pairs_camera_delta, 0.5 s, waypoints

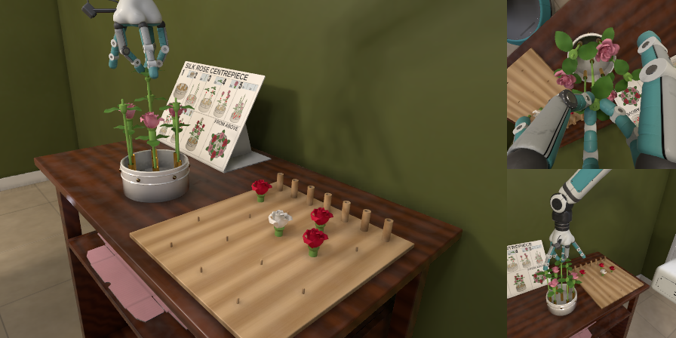R -246 -228 845, -1 91 42, 72 -29 63, 13, tips 0 -6 146, 90 -30 145, 12 14 146, -12 13 146, -100 -33 140. Base. Camera 418, 3 -93 -37

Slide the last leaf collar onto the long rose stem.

position x=-1 y=+9 z=+4 rotation rx=+0.1 ry=+0.0 rz=+0.0 grip=-13 thumb thumb_x=+0 thumb_y=+5 thumb_z=-3 index index_x=+0 index_y=+0 index_z=+0 middle middle_x=-5 middle_y=-4 middle_z=-3 ring ring_x=+5 ring_y=-5 ring_z=-4 little little_x=+0 little_y=+0 little_z=+0 | base forward=+0 left=+0 turn_left=+0.0
